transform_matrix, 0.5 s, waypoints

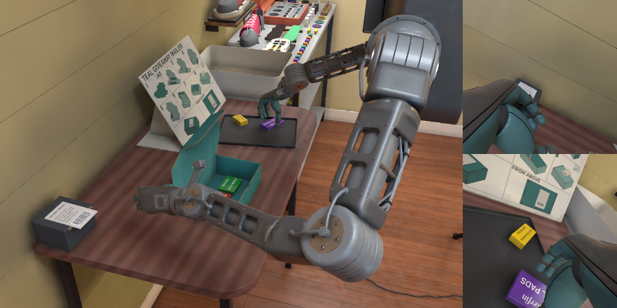R 435 -462 874, 0 0 -100, 84 -54 0, 59, tips 15 10 124, 21 84 126, 4 84 125, -12 85 122. L 552 223 1013, 36 -79 -50, -91 -42 0, 31, tips 15 -24 124, 21 -70 125, 4 -70 125, -12 -70 122. Base. Camera 71 1099 1741, 26 -80 -54, -95 -30 -2
right matrix: 0.536 0.844 -0.004 0.435 0.844 -0.536 0.002 -0.462 0.000 -0.004 -1.000 0.874; gripper: 0.059; thumb: 0.015 0.010 0.124; index: 0.021 0.084 0.126; middle: 0.004 0.084 0.125; ring: -0.012 0.085 0.122
left matrix: 0.211 -0.908 0.362 0.552 -0.455 -0.419 -0.786 0.223 0.865 0.001 -0.501 1.013; gripper: 0.031; thumb: 0.015 -0.024 0.124; index: 0.021 -0.070 0.125; middle: 0.004 -0.070 0.125; ring: -0.012 -0.070 0.122
base: 0.000 0.000 0.000

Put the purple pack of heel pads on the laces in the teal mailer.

right matrix: 0.537 0.844 -0.002 0.435 0.844 -0.537 0.003 -0.462 0.002 -0.003 -1.000 0.858; gripper: 0.041; thumb: 0.015 0.018 0.124; index: 0.021 0.074 0.126; middle: 0.004 0.074 0.125; ring: -0.012 0.074 0.122
left matrix: 0.210 -0.908 0.363 0.552 -0.454 -0.419 -0.786 0.223 0.866 0.001 -0.500 1.013; thumb: 0.016 -0.024 0.125; ring: -0.012 -0.069 0.122
